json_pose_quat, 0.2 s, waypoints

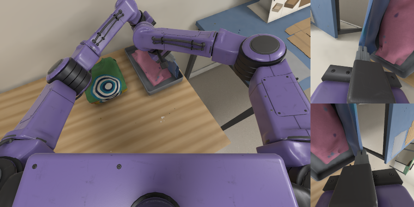R 572 -73 125, 26 -53 -81, 37 -72 59, 2. L 713 2 124, 27 -52 -81, -37 72 -59, 2. Base. Head 0 66. Camera 110 0 656, 41 0 -91, 0 -100 0
{"right": {"position": [0.572, -0.073, 0.125], "rotation": [0.301, 0.924, 0.225, 0.070], "gripper": 0.002}, "left": {"position": [0.713, 0.002, 0.124], "rotation": [0.071, -0.224, 0.924, -0.301], "gripper": 0.002}, "base": [0.000, 0.000, 0.000], "head": [0.002, 1.153]}

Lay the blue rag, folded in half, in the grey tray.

{"right": {"position": [0.564, -0.057, 0.115], "rotation": [0.293, 0.927, 0.225, 0.068], "gripper": 0.004}, "left": {"position": [0.705, 0.018, 0.114], "rotation": [0.069, -0.225, 0.927, -0.294], "gripper": 0.004}, "head": [0.002, 1.151]}
